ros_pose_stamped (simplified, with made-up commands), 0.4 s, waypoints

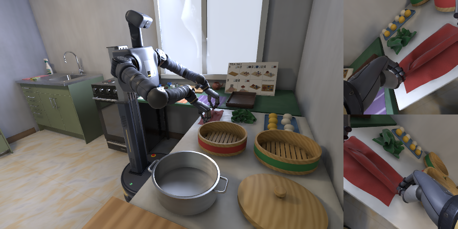R 483 -36 37, 1 0 -100, 100 6 1, 0, tips 13 50 120, 20 56 125, 4 54 124, -12 51 122, -28 52 109. L 498 195 38, 0 -1 -100, -99 15 0, 0, tips 17 -44 123, 22 -59 126, 5 -55 125, -13 -50 122, -28 -52 109. Base. Camera 708 -1027 521, -38 84 -39, 92 38 -8
right_pose: {position: {x: 0.4832, y: -0.0356, z: 0.0369}, orientation: {x: 0.685, y: 0.728, z: 0.003, w: 0.002}}
right_gripper: {position: 0.0000}
right_thumb: {thumb_x: 0.0126, thumb_y: 0.0495, thumb_z: 0.1203}
right_index: {index_x: 0.0201, index_y: 0.0559, index_z: 0.1253}
right_middle: {middle_x: 0.0037, middle_y: 0.0537, middle_z: 0.1239}
right_ring: {ring_x: -0.0122, ring_y: 0.0511, ring_z: 0.1217}
right_little: {little_x: -0.0277, little_y: 0.0522, little_z: 0.1092}
left_pose: {position: {x: 0.4979, y: 0.1945, z: 0.0376}, orientation: {x: 0.650, y: -0.760, z: 0.003, w: 0.001}}
left_gripper: {position: 0.0000}
left_thumb: {thumb_x: 0.0174, thumb_y: -0.0440, thumb_z: 0.1227}
left_index: {index_x: 0.0215, index_y: -0.0586, index_z: 0.1260}
left_middle: {middle_x: 0.0047, middle_y: -0.0547, middle_z: 0.1252}
left_ring: {ring_x: -0.0126, ring_y: -0.0502, ring_z: 0.1217}
left_little: {little_x: -0.0281, little_y: -0.0521, little_z: 0.1094}
base: {forward: 0.0000, left: 0.0000, turn_left: 0.000}

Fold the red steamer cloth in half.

right_pose: {position: {x: 0.4690, y: -0.0327, z: 0.0329}, orientation: {x: 0.697, y: 0.717, z: 0.000, w: 0.003}}
right_thumb: {thumb_x: 0.0188, thumb_y: 0.0683, thumb_z: 0.1102}
right_index: {index_x: 0.0197, index_y: 0.0401, index_z: 0.1188}
right_middle: {middle_x: 0.0041, middle_y: 0.0497, middle_z: 0.1219}
right_ring: {ring_x: -0.0122, ring_y: 0.0510, ring_z: 0.1217}
left_pose: {position: {x: 0.4882, y: 0.1970, z: 0.0316}, orientation: {x: 0.661, y: -0.750, z: -0.003, w: 0.000}}
left_thumb: {thumb_x: 0.0193, thumb_y: -0.0692, thumb_z: 0.1096}
left_index: {index_x: 0.0200, index_y: -0.0402, index_z: 0.1186}
left_middle: {middle_x: 0.0049, middle_y: -0.0461, middle_z: 0.1211}
left_ring: {ring_x: -0.0126, ring_y: -0.0501, ring_z: 0.1217}
left_little: {little_x: -0.0280, little_y: -0.0530, little_z: 0.1094}
base: {forward: 0.0000, left: 0.0000, turn_left: -0.001}
